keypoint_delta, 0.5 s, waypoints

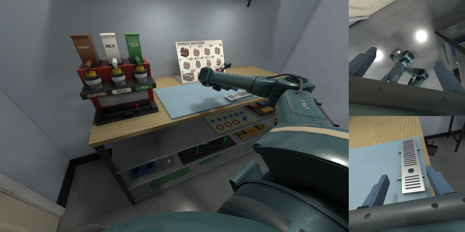R 314 280 630, 81 43 40, 45 -2 -89, 71. L -505 180 -53, 1 100 1, 27 -1 96, 110. Base. Head -34 38. Camera 373, 0 62 79, 100 0 0

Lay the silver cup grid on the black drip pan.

R513513507506499495500501492 L500500500 B500500500 E501500
